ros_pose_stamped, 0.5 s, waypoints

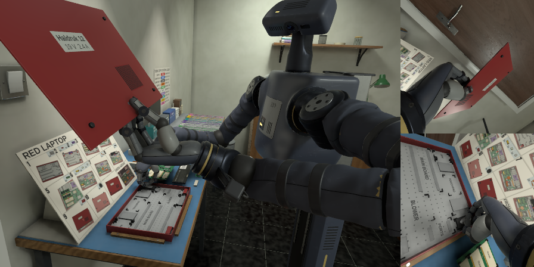R 513 -183 23, -9 -2 -100, 88 47 -9, 0, tips 17 40 106, 19 51 108, 7 44 68, -10 40 61, -21 40 55. L 482 321 443, 49 -14 86, -86 3 50, 0, tips 16 -41 123, 21 -54 125, 5 -51 125, -12 -48 118, -28 -53 108. Base. Camera 416 723 522, -11 -95 -29, -99 10 4
right_pose: {position: {x: 0.5125, y: -0.1825, z: 0.0234}, orientation: {x: -0.516, y: -0.855, z: 0.033, w: 0.034}}
right_gripper: {position: 0.0000}
right_thumb: {thumb_x: 0.0172, thumb_y: 0.0396, thumb_z: 0.1061}
right_index: {index_x: 0.0192, index_y: 0.0509, index_z: 0.1079}
right_middle: {middle_x: 0.0066, middle_y: 0.0435, middle_z: 0.0680}
right_ring: {ring_x: -0.0096, ring_y: 0.0401, ring_z: 0.0605}
right_little: {little_x: -0.0212, little_y: 0.0396, little_z: 0.0551}
left_pose: {position: {x: 0.4821, y: 0.3212, z: 0.4432}, orientation: {x: 0.226, y: 0.138, z: 0.659, w: 0.703}}
left_gripper: {position: 0.0000}
left_thumb: {thumb_x: 0.0157, thumb_y: -0.0413, thumb_z: 0.1235}
left_index: {index_x: 0.0209, index_y: -0.0535, index_z: 0.1248}
left_middle: {middle_x: 0.0051, middle_y: -0.0507, middle_z: 0.1248}
left_ring: {ring_x: -0.0117, ring_y: -0.0481, ring_z: 0.1179}
left_little: {little_x: -0.0275, little_y: -0.0532, little_z: 0.1082}
base: {forward: 0.0000, left: 0.0000, turn_left: 0.000}

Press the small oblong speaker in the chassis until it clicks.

right_pose: {position: {x: 0.5112, y: -0.1836, z: 0.0192}, orientation: {x: -0.562, y: -0.827, z: 0.027, w: 0.021}}
right_thumb: {thumb_x: 0.0182, thumb_y: 0.0406, thumb_z: 0.1051}
right_index: {index_x: 0.0202, index_y: 0.0499, index_z: 0.1069}
right_middle: {middle_x: 0.0065, middle_y: 0.0443, middle_z: 0.0677}
right_ring: {ring_x: -0.0096, ring_y: 0.0410, ring_z: 0.0598}
right_little: {little_x: -0.0208, little_y: 0.0396, little_z: 0.0549}
left_pose: {position: {x: 0.4818, y: 0.3209, z: 0.4438}, orientation: {x: 0.226, y: 0.138, z: 0.660, w: 0.703}}
left_thumb: {thumb_x: 0.0159, thumb_y: -0.0803, thumb_z: 0.0995}
left_index: {index_x: 0.0191, index_y: -0.0317, index_z: 0.1138}
left_middle: {middle_x: 0.0049, middle_y: -0.0381, middle_z: 0.1175}
left_ring: {ring_x: -0.0114, ring_y: -0.0467, ring_z: 0.1169}
